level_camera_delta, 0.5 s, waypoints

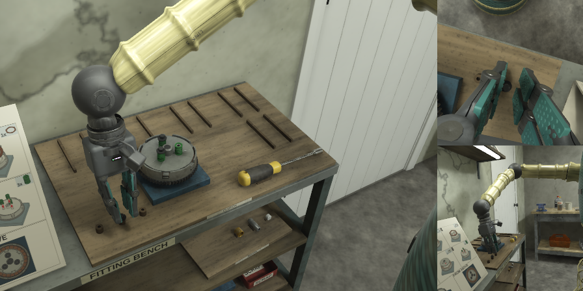R -139 678 606, 12 97 -19, -85 0 -52, 20. Base. Camera 747, 4 65 76, 100 -6 0

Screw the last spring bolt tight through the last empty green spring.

R501519500500495500496 B500500500
